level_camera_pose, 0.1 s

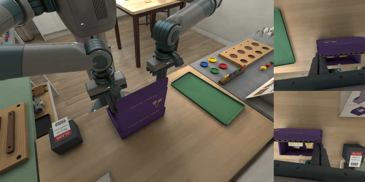R -119 464 317, 0 100 -1, -90 0 -43, 2. L 87 464 434, 1 100 0, -82 1 -57, 2. Base. Camera 674, -4 75 66, 100 5 0
R470616329500600499410500457002 L522616359501600500418501443002 B500500500

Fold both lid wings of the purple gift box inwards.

R474617331500600500402500482000 L518616356500600500435500424000
